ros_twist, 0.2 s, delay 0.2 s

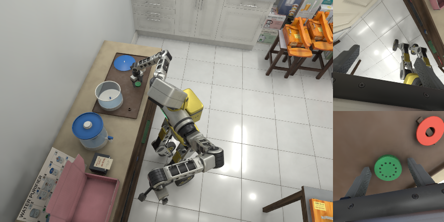R 46 -602 20, 0 0 -100, -95 -30 0, 74. L 369 400 508, 0 0 -100, 0 -100 0, 110. Base. Camera 469 626 1591, -27 -46 -85, -87 49 1

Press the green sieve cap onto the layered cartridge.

right_twist: {linear: {x: 0.000, y: 0.000, z: 0.000}, angular: {x: 0.00, y: 0.00, z: 0.00}}
right_gripper: {position: 0.040}
left_twist: {linear: {x: 0.000, y: 0.000, z: 0.000}, angular: {x: 0.00, y: 0.00, z: 0.00}}
left_gripper: {position: 0.110}
cmd_vel: {linear: {x: 0.000, y: 0.000}, angular: {z: 0.00}}
